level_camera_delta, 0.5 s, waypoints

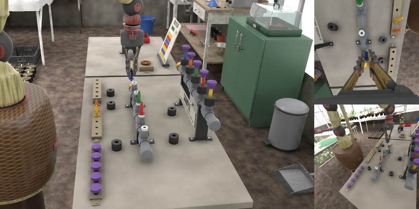R -88 545 1347, -1 100 -1, -99 -1 -15, 10. Camera 697, 2 46 89, 100 -4 0

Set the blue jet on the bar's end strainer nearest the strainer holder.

R512509526500501500496
